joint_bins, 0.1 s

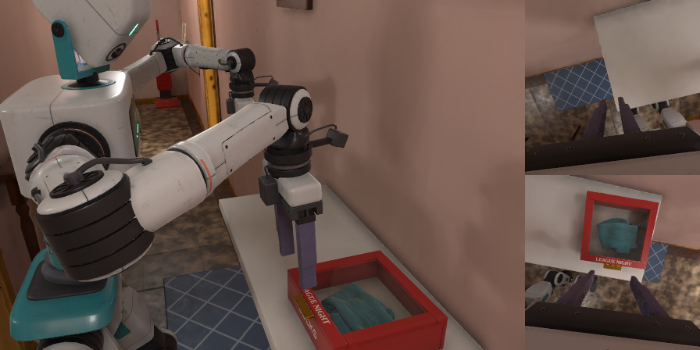R joints 127 75 -113 118 -78 94 -142, 385 -352 155, 7 0 -100, 5 -100 0, 84. L joints 111 53 -102 111 -76 90 -128, 419 236 132, 0 0 -100, -8 -100 0, 28. Torso joints 352. Base. Camera 206 -922 566, 20 90 -39, 97 -23 -4

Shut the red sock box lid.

131 127 130 126 131 132 128 167 128 128 128 128 128 128 128 55 128 128 128 128
